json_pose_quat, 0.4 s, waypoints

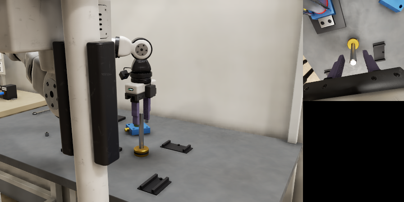R 591 77 125, 1 0 -100, 100 0 1, 50. Base. Camera -204 -461 430, 82 51 -25, 53 -85 0
{"arm": {"position": [0.591, 0.077, 0.125], "rotation": [0.003, 0.705, 0.709, 0.002], "gripper": 0.050}, "base": [0.000, 0.000, 0.000]}

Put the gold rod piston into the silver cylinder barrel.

{"arm": {"rotation": [0.002, 0.706, 0.708, 0.003], "gripper": 0.000}}
